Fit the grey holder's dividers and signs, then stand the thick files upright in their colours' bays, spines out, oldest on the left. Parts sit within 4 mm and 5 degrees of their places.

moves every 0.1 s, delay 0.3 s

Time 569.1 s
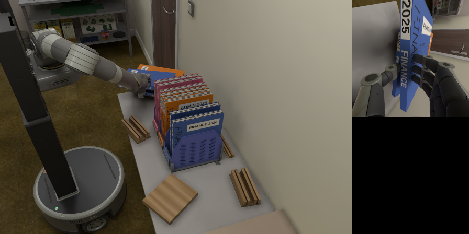C542 R456757599511561578508421561027t500465678i530515675m500515676r470515676e416645482

Rt500495498i500519501m500514501r500513501
Rt500497500i500511501r500509501
R499501501t500501500i500502500
Ri500498500
hold
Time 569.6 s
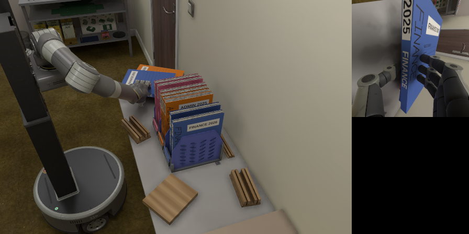C542 R456767598511558581507419558048t500461676i530534678m500532677r470531678e415659479

hold
R498498488
R497495476499500501500e491480495
R498487478494502505500e502458508
R500479487489505509500e511440523
R501474497487506511500e515432535
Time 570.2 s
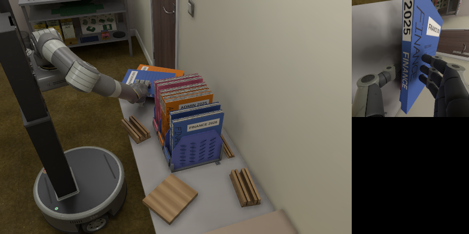C542 R455767596511559580507419558050t500462676i530536678m500535678r470535678e414657478

R501471501487505511500e514432544
R500470504488505510500e510435550
R498472507488506509500e505438556
R496473510487506508500e500441562
R496472513487507508500e494444568
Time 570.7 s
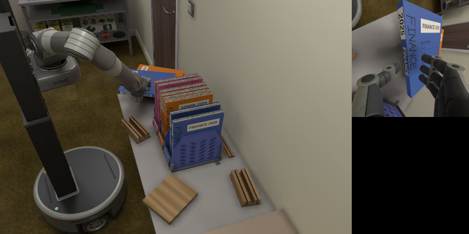C542 R455756589507574567524434571050t500462676i530536678m500535678r470535678e418626492

R495473514488508507500e488449570
R494475515489509505500
R493476515490509504500
R492478515491509503500
R492480516491509502500
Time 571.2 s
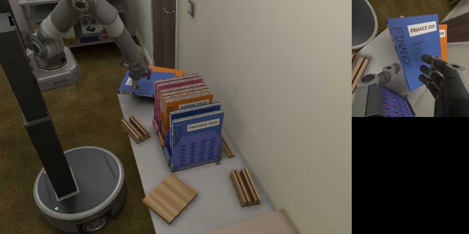C542 R453740594502588547543457579050t500462676i530536678m500535678r470535678e416594526

R490482516492508502500
R489483516492509501500
R489485516493510501500
R488486517493510500500
R487489516493510500500e477492521
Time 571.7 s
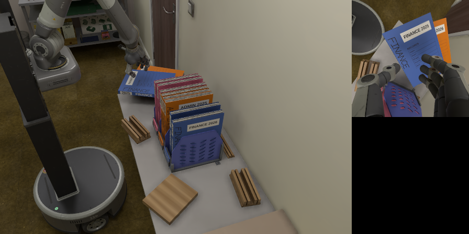C542 R448729603504595531559473576050t500462676i530536678m500535678r470536678e401579554

R487492515493510499500e480495517
R488494514494509498500e482496518
R487496514494509497500e483497518
R487498514494510497500e485498518
R488500515495511496500
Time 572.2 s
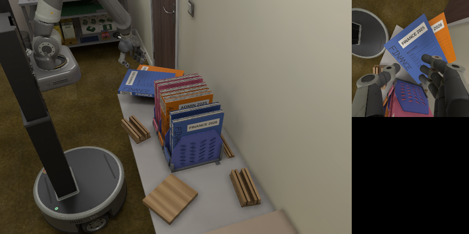C542 R442722611509598516573482566050t500462676i530536678m500535678r470536678e387574568

R489502515496511495500
R488504515496510495500
R487506516497510494500
R487508516497510493500
R486511515498510493500
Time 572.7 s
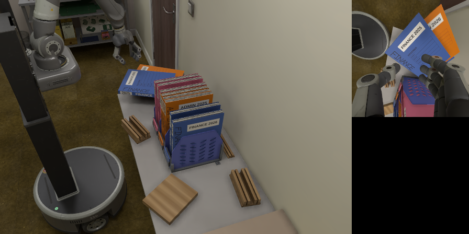C542 R435721619518598504584483552050t500462676i530536678m500535678r470536678e379573578

R486512515499510493500
R486514514499510492500
R486516513499510491500
R486517512499510491500
R486518511500509491500
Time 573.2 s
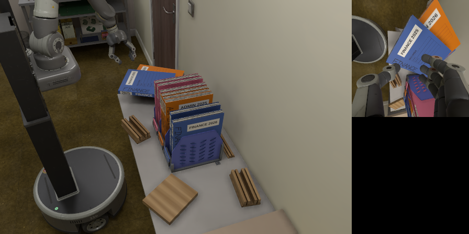C542 R428726627530595495589474537050t500462676i530536678m500535678r470536678e371576593

R486520509501509489500
R487521508502508488500
R487522507502508487500
R488524506503508486500
R489526504505507486500
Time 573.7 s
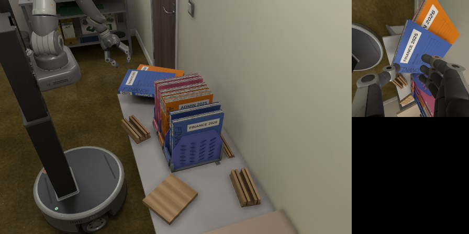C542 R421736633545589487589458520050t500462676i530536678m500535678r470536678e353587614

R492526502506505486500
R494526500506504486500
R497526498506504487500
R500526497506503487500
R503524497505503488500
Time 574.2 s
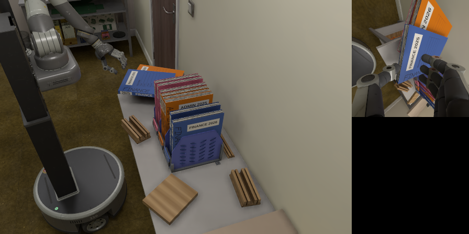C542 R415749636564575486577436504050t500462676i530536678m500535678r470536678e320614631

R505519497504502491500
R505513497503501495500
R503506499501500498500
R501502500500500499500
hold
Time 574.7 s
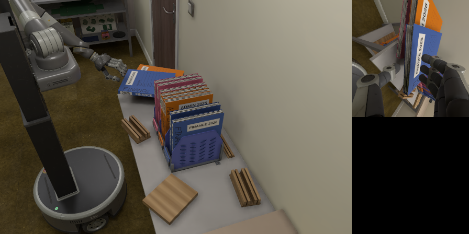C542 R416762635579560488560420493050t500462676i530536678m500535678r470536678e296647631

hold
R500499499
hold
R503502499
R509506498
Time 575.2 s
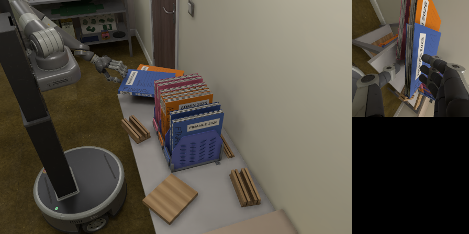C542 R417764635580558489558419491050t500462676i530536678m500535678r470536678e295651631

R514508498
R515506498
R514503497
R512501498
R509500499
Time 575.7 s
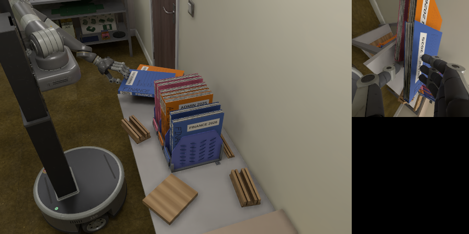C542 R421766634580558488558419492050t500462676i530536678m500535678r470536678e296655632

R505500499
hold
hold
Rt500503500i500497500m500497500r500496500
Rt500511500i500489500m500489500r500488500
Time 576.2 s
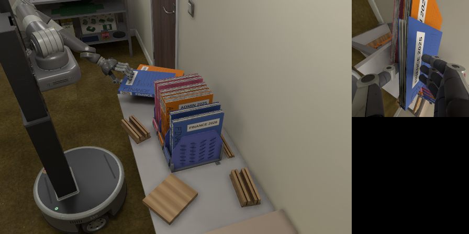C542 R426767633580558488558419492050t500462676i530536678m500535678r470536678e299658635

Rt500511500i500488500m500489500r500488500
Rt500498500i500488500m500489500r500488500
Ri500494500m500495500r500494500
Rt500504499i500500499m500501500r500498499
Rt500513497i500500499m500500499r500498498
Rt500519496i500497499m500496498r500496498
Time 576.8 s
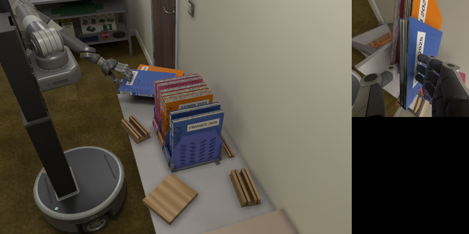C542 R426767633580558489558419492036t500466676i530525678m500525678r470525679e299659635

Rt500518495i500493498m500494498r500493498
Rm500493498
Rt500515496i500492498r500492498
hold
hold
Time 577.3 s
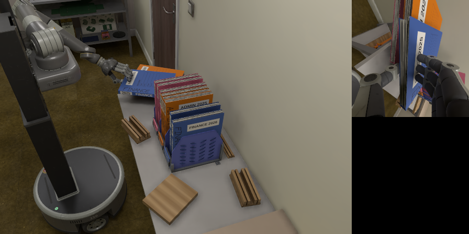C542 R426767633581558488557419492033t500468676i530524678m500524677r470525678e299659635

R501485500501500503500
R503470500501500506500
R506459499501500508500
R509451498501500508500
R512450497501500508500
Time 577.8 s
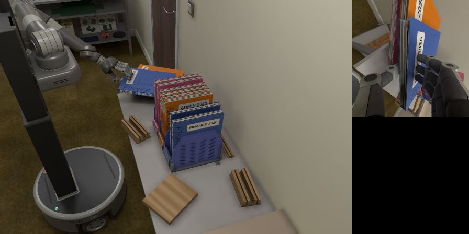C542 R426763633580559489559420491032t500468676i530523678m500524677r470524678e299656634

R515452497501501507500t500513497i500493498m500494499r500492498
R518454497501501507500i500492498e540437482
R521455496501500507500t500512497m500494499r500493498
R524455496501500507500t500513496i500493498m500494498r500493498
R529455496501500507500i500493498m500494498r500493498e548446465
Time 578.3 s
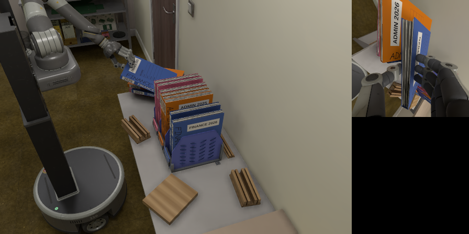C542 R433737632570571490570429490025t500472675i530521677m500521677r470521678e315620632

R532457495501500507500t500513496e546454462
R534459495501500508500e550460459
R537461495501500507500i500493498r500493498
R540463494501500507500e540478467
R541466494501500507500i500493497m500494498e535488477
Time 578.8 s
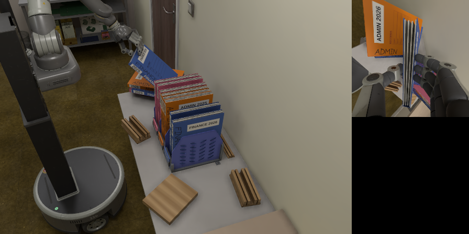C542 R448714630559580491579440488022t500474675i530519677m500519677r470519678e341589615

R542469495501499508500r500493497e532495485
R539469493502499509500e530498488
R531467491503500511500e529497484
R520465484503502512500e524495480
R507466469503504512500
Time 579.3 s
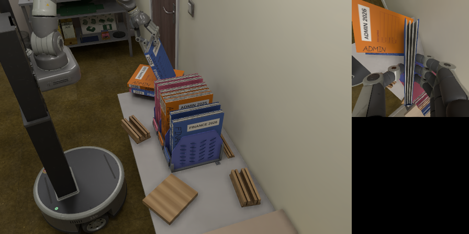C542 R471697626545589493588454487021t500475675i530518678m500519677r470519678e364578600

R498471457503505511500
R493476450502505510500
R492479449500505510500
R491481451500505509500
R490483452500505508500
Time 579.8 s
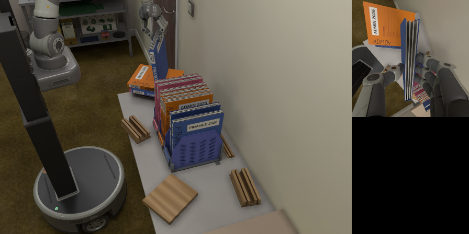C542 R477681611523597497595477479021t500474675i530518677m500518677r470519678e375575587

R489483450498505508500
R488483450498505507500
R488483450497505507500
R488483451497505507500
R489483451497506506500
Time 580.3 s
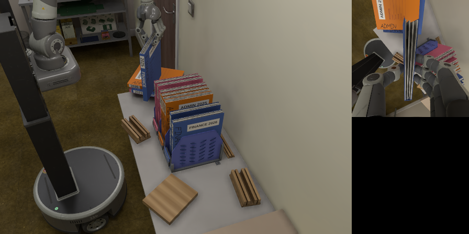C542 R472673583507600496595492470021t500474676i530517677m500518677r470518678e375571575

R489483451496506505500
R491484450496506505500
R493484449496506504500
R497484449496507503500
R500484450497508502500t500514495i500495499m500495499
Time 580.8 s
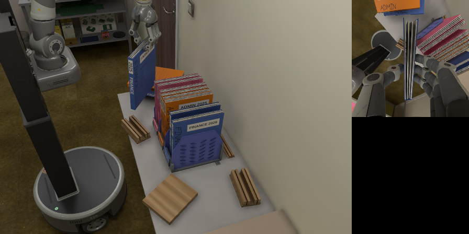C542 R466664556496600492592500460021t500473676i530517676m500518677r470518678e373569567

R503485450497508501500
R506485450496507500500e523507509
R508484450496507499500e525508508
R510484452496507498500e526508502
R510484450497507498500m500494498r500492498e527509497
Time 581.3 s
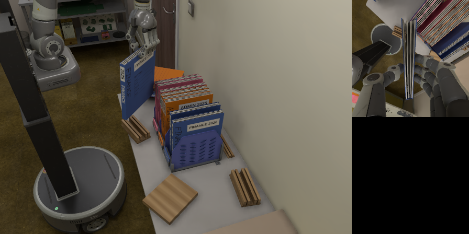C542 R466657528492599488585501447021t500474676i530516676m500518677r470519678e378570566

R510484450498506497500
R508484451498506496500
R506482451498506496500
R505482452499505496500t500514495m500493497r500491496
R504483456500505496500
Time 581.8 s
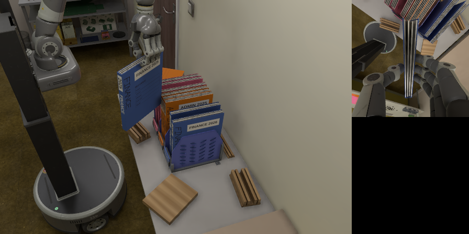C542 R472650500494599485577495437021t500474676i530517677m500518678r470519679e392575566

R503485463500504496500
R502487471500503496500
R502489480500502497500
R502491487499502498500
R501494494499501498500
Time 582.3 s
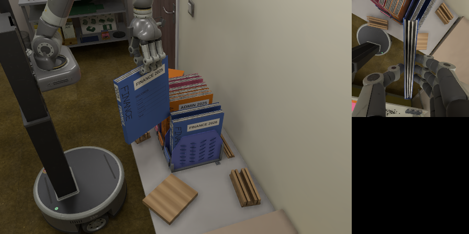C542 R475643475500599486571490430020t500474676i530517677m500518677r470518678e404580556

hold
hold
hold
hold
hold
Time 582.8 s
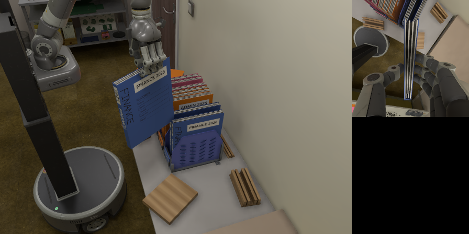C542 R476641470503599486569488428020t500474676i530517677m500517677r470518678e406582552

hold
hold
R498496501
hold
hold
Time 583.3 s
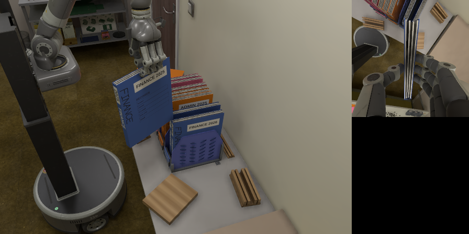C542 R476641470503599486569487428020t500474676i530517677m500517677r470518678e406582552

R499496501500500501500
hold
Rt500516495i500493498
R499497501t500520493i500491497m500491497r500490497
Rt500521492m500490496
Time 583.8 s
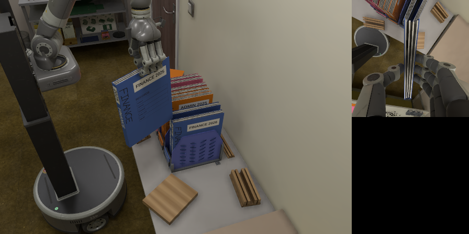C542 R475641470502599486569488428020t500474676i530517677m500517677r470518678e406582552

R499498501i500490496r500489496
Rr500488496
hold
hold
hold
hold
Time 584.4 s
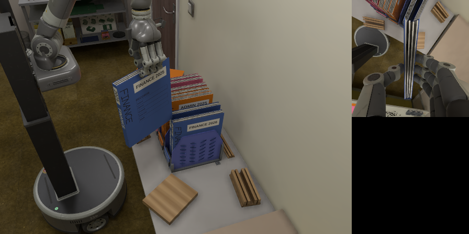C542 R475642470502599486569488428020t500474676i530517677m500518678r470518678e406582552

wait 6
R504496502497501503500
R508496503495501506500
R512497505495500506500
R513497505497500504500
R512497504498501502500
R510497504499502500500
R506497504500506500500
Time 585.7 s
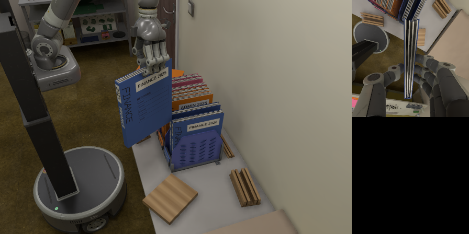C542 R479642471496598480569489428020t500474676i530517677m500518678r470518678e411585553

R500496504500510500500
R497496507500514500500
R495496512500517500500
R495496514500518500500
R496497514500518500500e506505509
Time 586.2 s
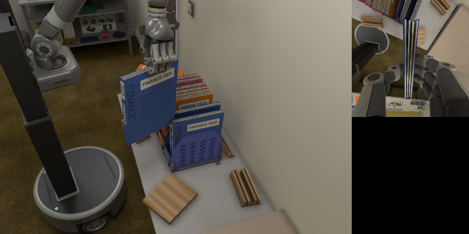C542 R483642473492598480562489423020t500474676i530517677m500518678r470518679e416589553

R499497511500515500500
R504497511500510500500
R509496509500505501500
R512497507
R509497504
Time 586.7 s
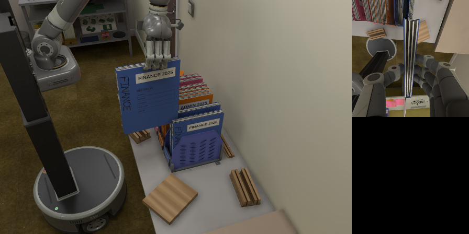C542 R481642480487598483535489407020t500474676i530517677m500518678r470518679e419591557

R503497502
R499496501i500491498m500489496r500487495
hold
hold
hold
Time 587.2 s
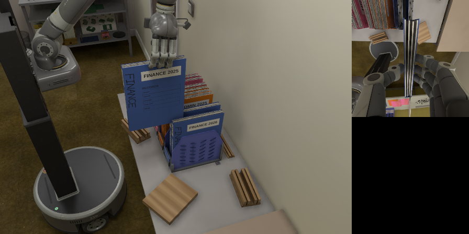C542 R486642482485598484530489405020t500474676i530516677m500517677r470518679e422594556

R506506503500500500500
R514518506500500499500
R521529508500500498500
R525534510501500497500
R526536510501500496500
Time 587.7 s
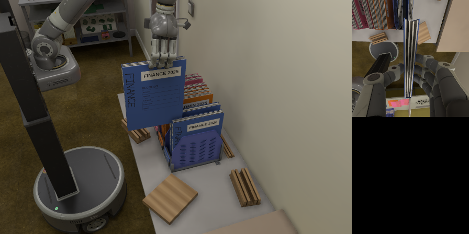C542 R487643483486598484530489405020t500474676i530517678m500517678r470518679e422594556

R526536509501500496500
R526536509501500496500
R526536509501501496500e514520505
R526536510501501496500
R527536510501500496500
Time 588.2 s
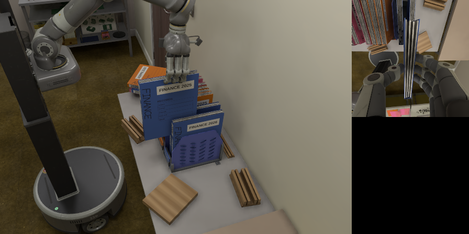C542 R501664488491599486530489405020t500474676i530517678m500517678r470517678e429602558

R523533508501500496500
R519529506501500496500
R513523505
R508518503
R504516502
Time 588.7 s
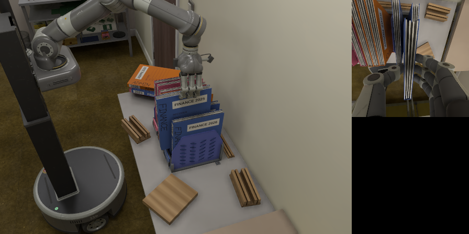C542 R516686492497599488528489405020t500474676i530517678m500517678r470517678e438614559

R501517501500500498500
R497521500i500490496r500489496
R492529498501501499500t500521492i500490496m500491497
R490536496502501499500
R487541495
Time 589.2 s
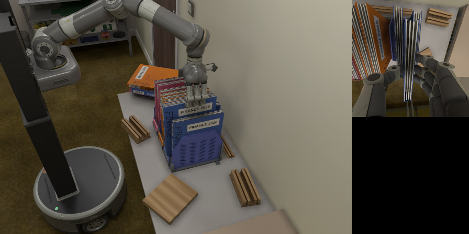C542 R521697494501599488528488405019t500475676i530517678m500517678r470517677e441619559

R486542494
R502498498500500501500 B500500500
hold
hold
hold
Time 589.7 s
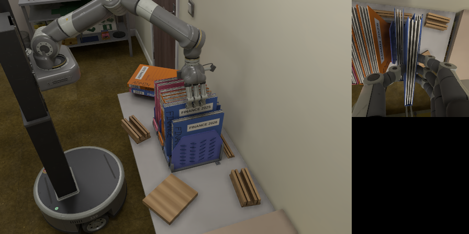C542 R521699495506599488529486405018t500479673i530520678m500520677r470520677e440617561

hold
R499502498
R498500499
R497494499
R498491499
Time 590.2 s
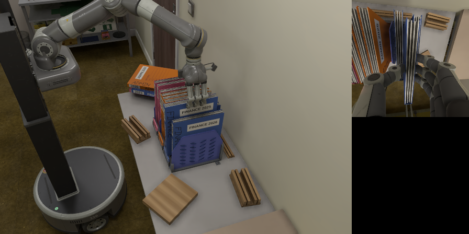C542 R522698495504599488529487405019t500477674i530519678m500519678r470519678e440617560

R499491499
Rt500520492i500490496m500490496r500488495
hold
hold
hold
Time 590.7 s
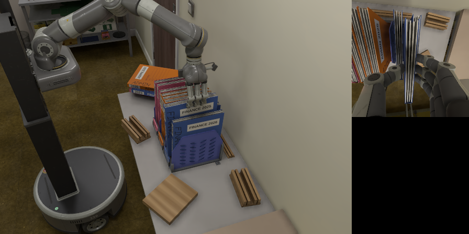C542 R522697494504599488529488405019t500476675i530518678m500519678r470519679e439617560

hold
hold
R500495501
hold
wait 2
R494494499501500496500
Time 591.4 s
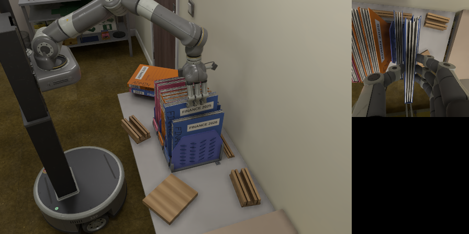C542 R522696495504599488529487405019t500476675i530519678m500519678r470519679e439616560

R489493498501500493500
R491497500501501493500
R497503501501501495500
R501511501501500497500
R500515501500500498500
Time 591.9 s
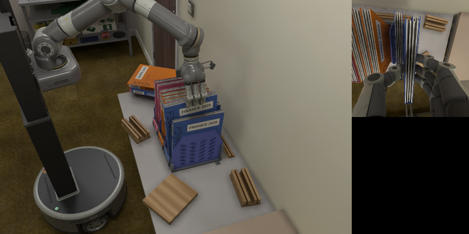C542 R520696494509599489528487405019t500476675i530519678m500519678r470519679e437612562

R496516500500500498500
R493515499500500498500
R493514498500500498500
R494511499500500498500e503502503
R496505500e502501503
